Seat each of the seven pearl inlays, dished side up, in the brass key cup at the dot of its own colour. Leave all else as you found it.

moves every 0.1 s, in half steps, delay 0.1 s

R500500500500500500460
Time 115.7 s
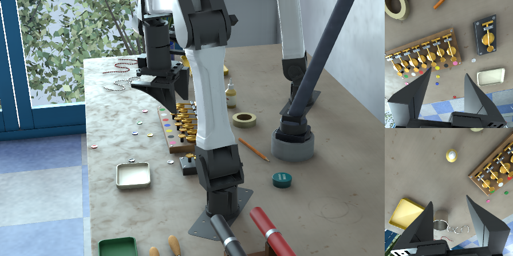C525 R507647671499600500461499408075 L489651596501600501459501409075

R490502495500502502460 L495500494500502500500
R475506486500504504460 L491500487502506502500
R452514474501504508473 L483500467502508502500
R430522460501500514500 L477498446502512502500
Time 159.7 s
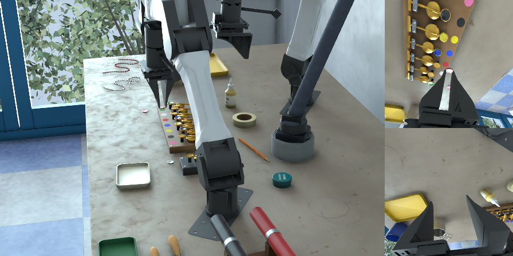C525 R533651691493600499524500403074 L479662626495600505402496480014

L525522516500500498500
L515518507500500498500
hold
hold
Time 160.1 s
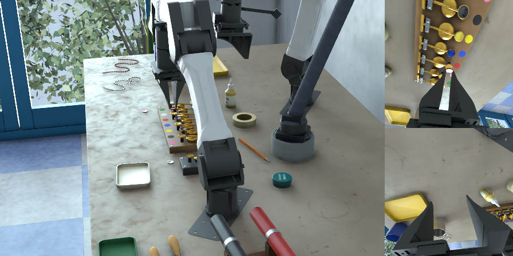C525 R533651691493600499524500403074 L483665628495600505402496481014

hold
hold
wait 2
L502504504502498500500
L503506506504498500500
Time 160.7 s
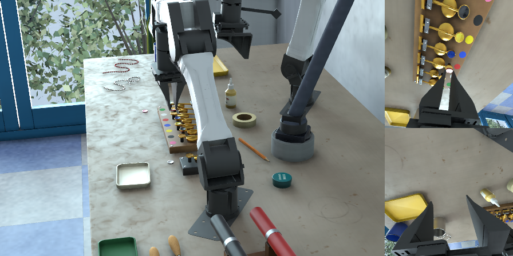C525 R533651691493600499524500403074 L483665628495600505402496481014

L503508506
L501506508
L499504516508500501500
L496504524512500501500
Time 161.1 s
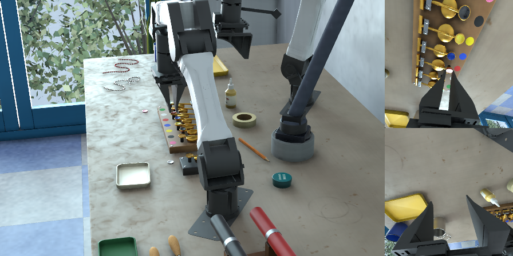C525 R533651691493600499524500403074 L483666628495600505402496481014

L495504531514500503500
L495502533516500503500
L496502526512500503500
L498502518508500501500
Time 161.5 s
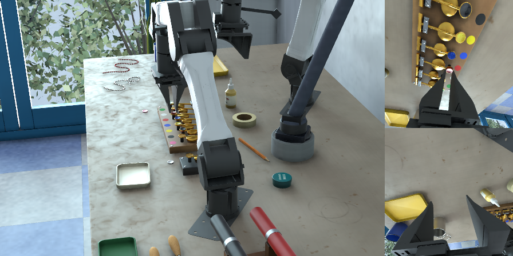C525 R533651691493600499524500403074 L483667629495600507402496481014

L499502516
hold
hold
L497502516508500501512
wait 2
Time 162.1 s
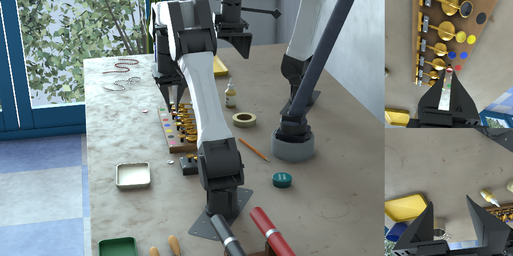C525 R533651691493600499524500403074 L483667629495600508402496481026

hold
hold
hold
hold
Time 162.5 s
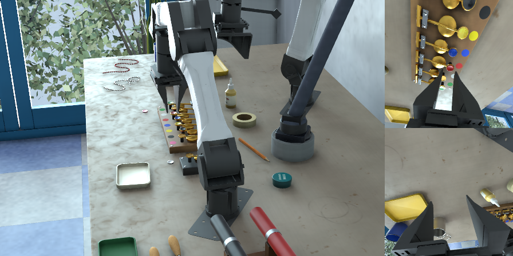C525 R533651691493600499524500403074 L483667630494599509402496481026

L499490494496500498500
L493480491494502499500
L475478514500500500500
L460486544510498503500
L442496569523494508500
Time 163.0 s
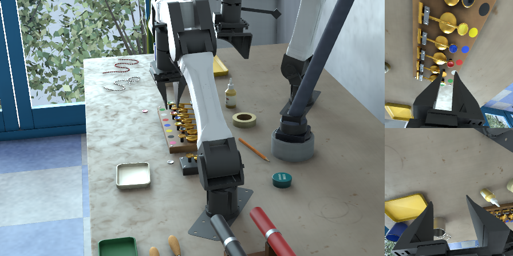C525 R533651691493600499524500403074 L480664633493599512402496480026

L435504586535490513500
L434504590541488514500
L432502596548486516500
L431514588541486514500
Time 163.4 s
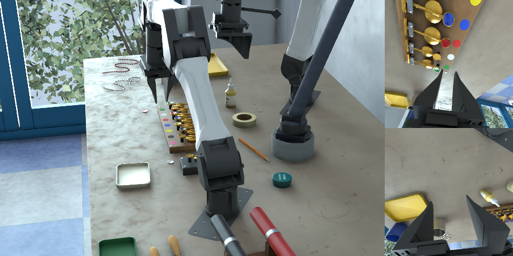C525 R533651691493600499524500403074 L471665643488596526403495475026

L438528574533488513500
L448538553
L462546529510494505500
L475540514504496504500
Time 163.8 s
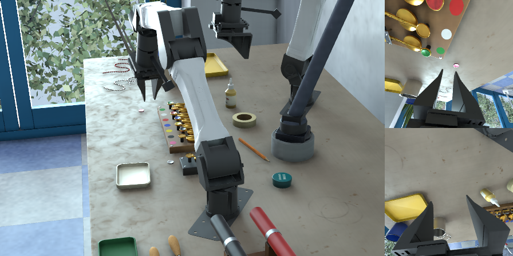C525 R533651691493600499524500403074 L465669650483592536405494470026

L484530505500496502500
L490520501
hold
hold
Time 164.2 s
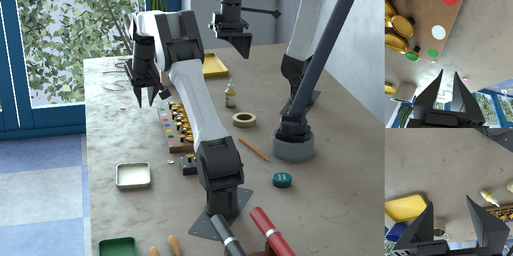C525 R533651691493600499524500403074 L463673651482592536405494469026

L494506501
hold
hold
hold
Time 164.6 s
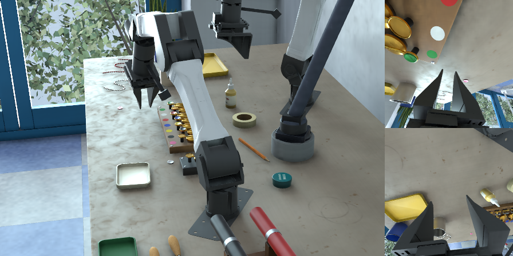C525 R533651691493600499524500403074 L463673651482592536405494469026

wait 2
L495492494496500500500
L491478493
L465464511506498505500
L434460530519492510500
L409468544529486514500
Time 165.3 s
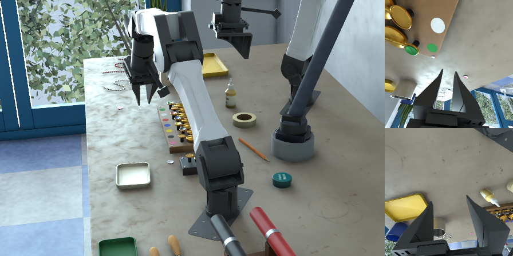C525 R533651691493600499524500403074 L460669653481590538406493468026

L400482551535484515500
L415510541
L440534527519492508500
L467544513508496503500
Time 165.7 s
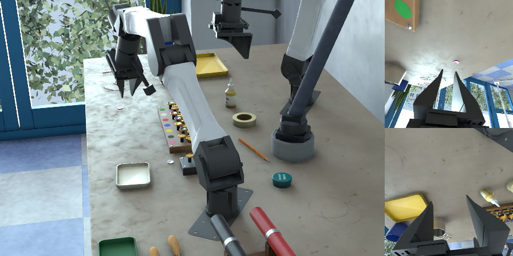C525 R533651691493600499524500403074 L447667657473584547408493460026

L484540503502500500500
L494526503500500500500
hold
hold
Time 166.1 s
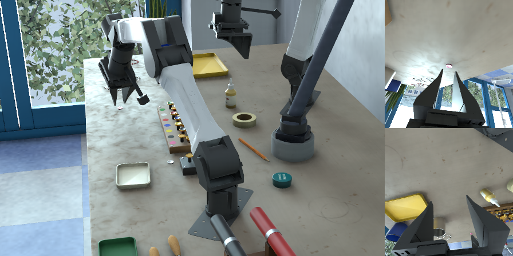C525 R533651691493600499524500403074 L445672657472584547409493459026

L498506504
hold
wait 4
L501506508502502500500
L503508512
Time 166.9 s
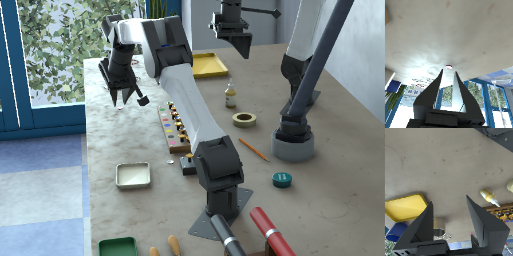C525 R533651691493600499524500403074 L445673657472584547409493459026

L503510514
L501512514
L503514510
L503516506500502500496
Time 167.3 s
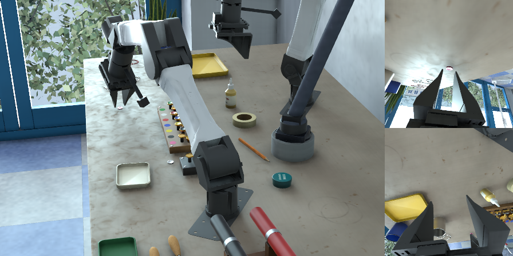C525 R533651691493600499524500403074 L445674658472584548409493459026

L502516504
L500516502
L500514502
hold
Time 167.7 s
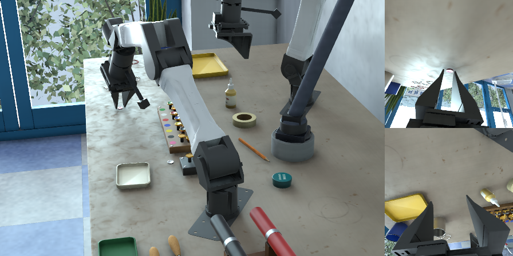C525 R533651691493600499524500403074 L445675658473584547409493460022

hold
hold
hold
L500510502500502500490
hold
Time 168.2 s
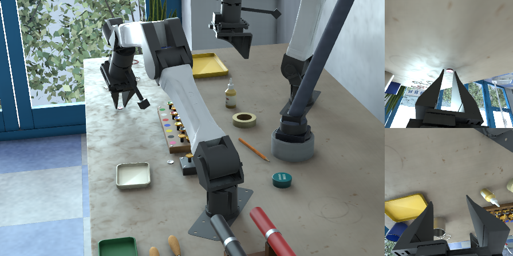C525 R533651691493600499524500403074 L445675658472583548409493460014

hold
hold
L504512498498502498497
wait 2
L504488498
L505466494500502500500
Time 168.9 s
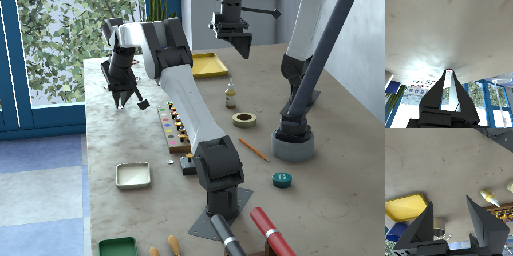C525 R533651691493600499524500403074 L445675659472583549409493459014

L516446479
L530440455
L551444421492506499500
L567458394486508495500
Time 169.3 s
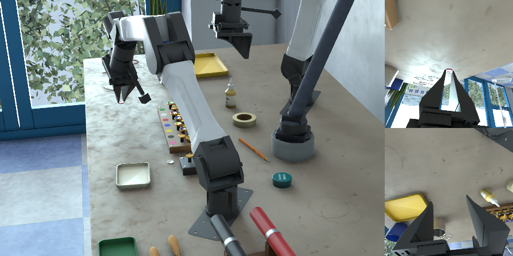C525 R533651691493600499524500403074 L449668653473584548409493460014

L578472377477512492500
L585482368471512488500
L591488364467514485500
L598492355462514483500
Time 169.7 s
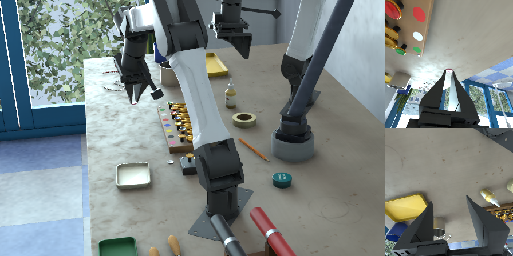C525 R533651691493600499524500403074 L460664635478589539407493465014

L600490353462514483500
L598488355467514485500
L594488361471510486500
L587488372477506488500
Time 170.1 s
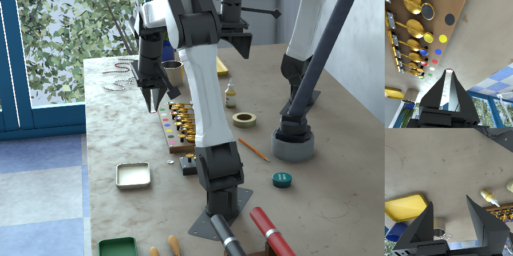C525 R533651691493600499524500403074 L476662612487596524404494473014

L575494391485504493500
L564500410492502497500
L550508431498500500500
L538516451500500502500
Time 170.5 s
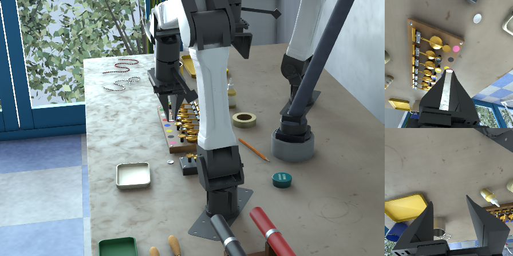C525 R533651691493600499524500403074 L485662599490598519403495475014

L523518470502500502500
L515518485500500502500
L506512495
hold
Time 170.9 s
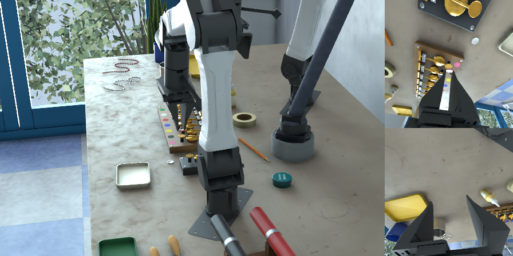C525 R533651691493600499524500403074 L489665594491598517403495477014

hold
hold
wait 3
L496506504
L494512505
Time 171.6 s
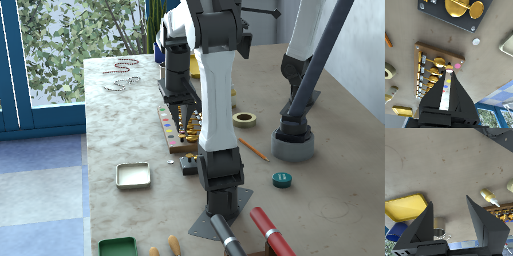C525 R533651691493600499524500403074 L489665594491598518403495477014

L494516505
L495516506
L493512515506498503500
L492506523510498503500
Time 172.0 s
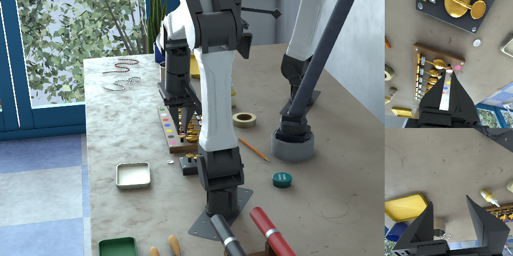C525 R533651691493600499524500403074 L489667594491598518403495476014

L490502527512498505500
L490500527
L492502521508500503500
L493502515506500503500
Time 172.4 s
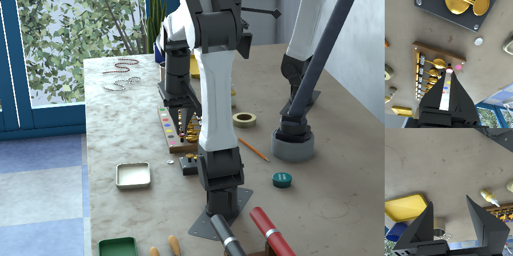C525 R533651691493600499524500403074 L489667595490598519403495476014

hold
hold
L493502515506498503512
hold
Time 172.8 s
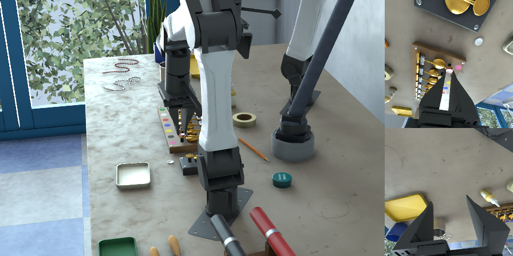C525 R533651691493600499524500403074 L489667595490598520403495476026

hold
hold
hold
hold
L494488497
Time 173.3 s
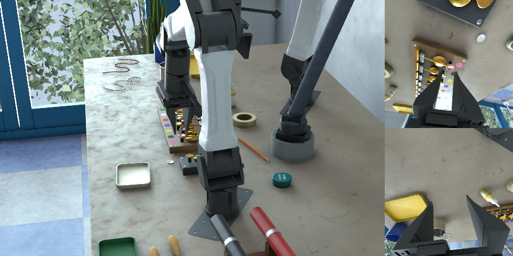C525 R533651691493600499524500403074 L488667597489597522403495476026

L489476489500494502500
L484472477506482505500
L479478466511470509500
L480490458515460511500
L480498460517454513500
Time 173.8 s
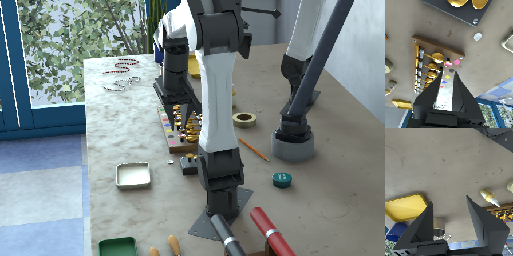C525 R533651691493600499524500403074 L487664593486596524405494469026

L481500470519452514500
L480502476521452514500
L480504478521454514500
L480504478521454514500
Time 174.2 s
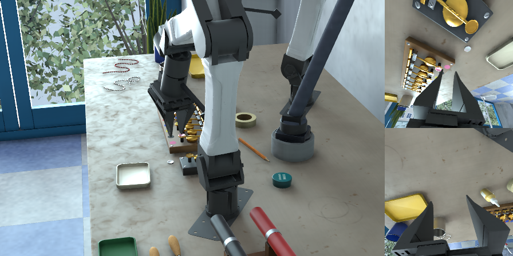C525 R533651691493600499524500403074 L485665586476593527414492450026

L480504480521454514500
L480506480521454514500
L478508480521456514500
L478514480521458514500
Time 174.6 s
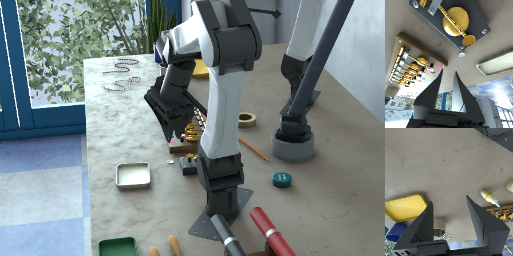C525 R533651691493600499524500403074 L484666582466590528425492434026

L480522480519466512500
L484530479515474509500
L488532481508482505500
L493528487502490504500
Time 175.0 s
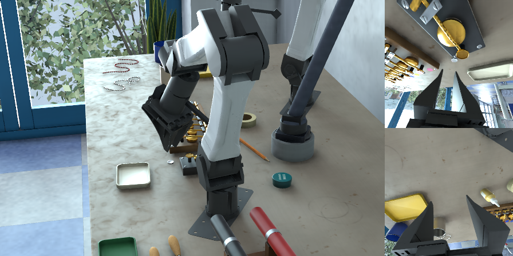C525 R533651691493600499524500403074 L482670577458586528436494423026

L495518494500496502500
hold
hold
hold
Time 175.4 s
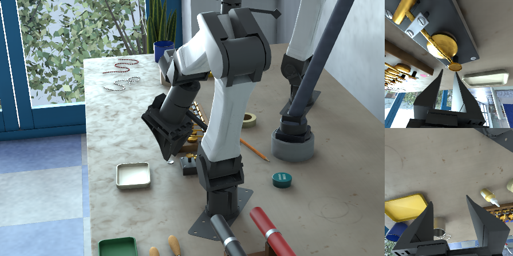C525 R533651691493600499524500403074 L482673575457587526438493422026

hold
hold
L496500500
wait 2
L494504505502498502500
L495506506
L495510506
L495512506
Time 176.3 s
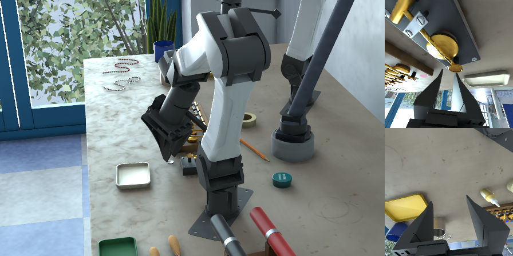C525 R533651691493600499524500403074 L482674575457587526438493422026

L495512506
L494512505502498502496
L494510505
L496508502
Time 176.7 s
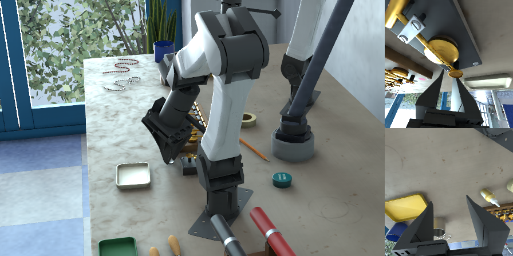C525 R533651691493600499524500403074 L482676575457587526438493422022

L496506502
hold
hold
L496506502502498502490
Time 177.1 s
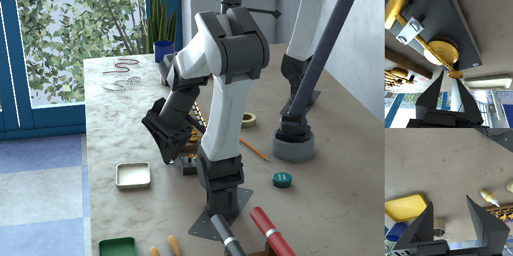C525 R533651691493600499524500403074 L482676575457586526438493422022

hold
hold
hold
L502506498498498498497
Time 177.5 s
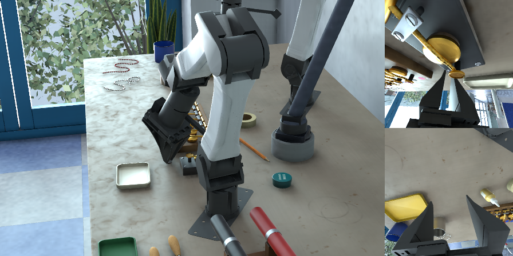C525 R533651691493600499524500403074 L481676576456585528438493422014

hold
L504506496
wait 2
L509492485494500497500
L513476485489502493500
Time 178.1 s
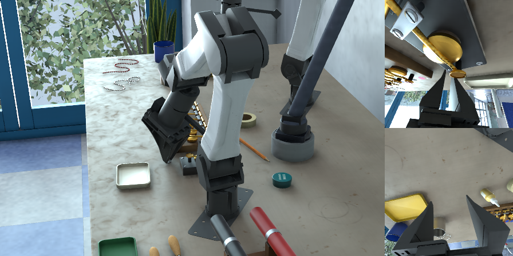C525 R533651691493600499524500403074 L481676576455585528438493422014

L514456501485510491500
L514442527483518489500
L517446557481530488500
L517456577479540486500
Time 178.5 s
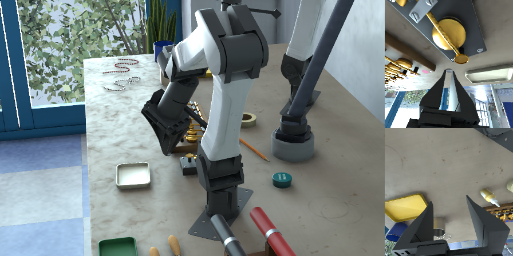C525 R533651691493600499524500403074 L481669580458587527435492424014

L515470583479544484500
L513482579477546484500
L514490569476546482500
L515496561474546482500
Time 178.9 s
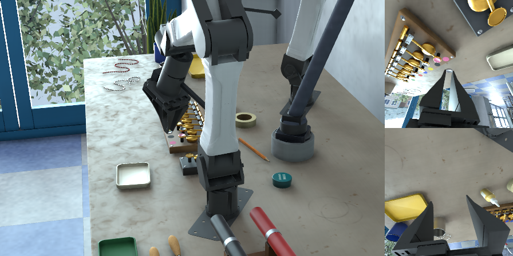C525 R533651691493600499524500403074 L482663595468591527422491438014

L517498555474544482500
L519496553472544482500
L518494551472544480500
L516494551470544481500
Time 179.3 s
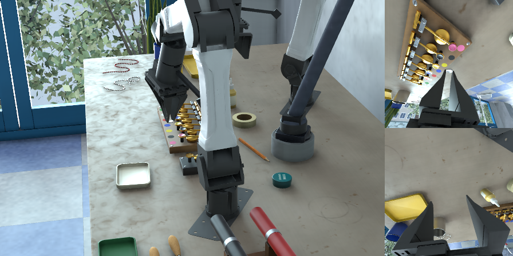C525 R533651691493600499524500403074 L482662606479595523411491455014

L516496551468544481500
L517496557468542481500
L516498569473536484500
L515502579479530488500
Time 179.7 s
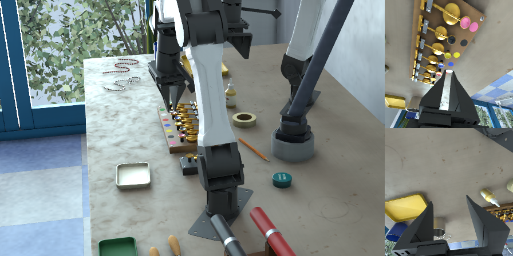C525 R533651691493600499524500403074 L483661619489598517404493473014

L513512577487520491500
L510520567495512494500
L508526545498506496500
L507526530500504498500
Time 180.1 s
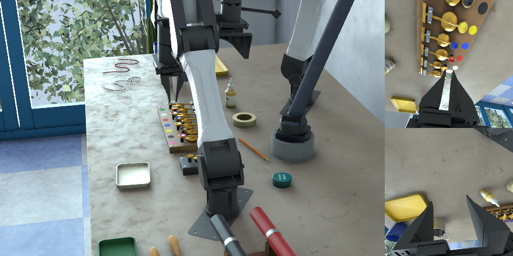C525 R533651691493600499524500403074 L484662635493599515402495483014

L506518518
hold
hold
hold
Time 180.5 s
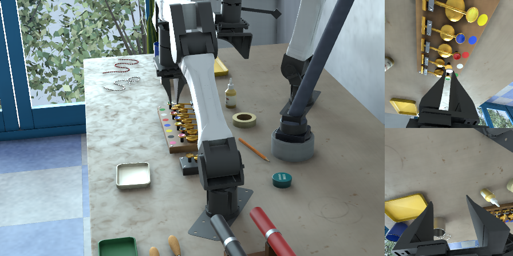C525 R533651691493600499524500403074 L484664637493599515401495484014

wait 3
L504506502502502500500
L504508504504502500500
L504510504
L501504510
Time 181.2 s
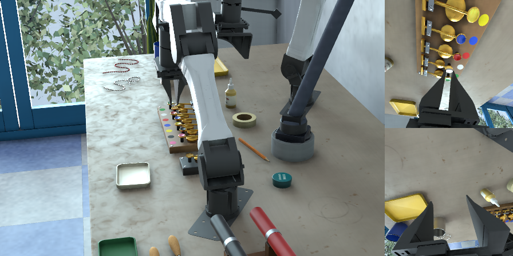C525 R533651691493600499524500403074 L484666636493599514401495484014

L498502520510502501500
L496500528514502501500
L495500533516502503500
L495500535516502503500
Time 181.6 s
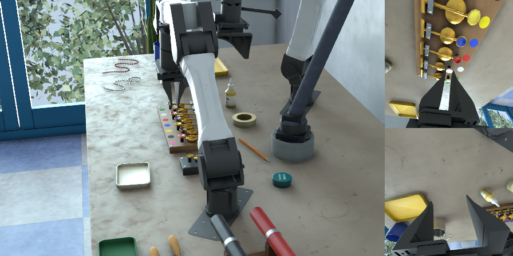C525 R533651691493600499524500403074 L484666636493599516401495484014

L496500526512502501500
L500500518508502501500
L499500516
hold
hold
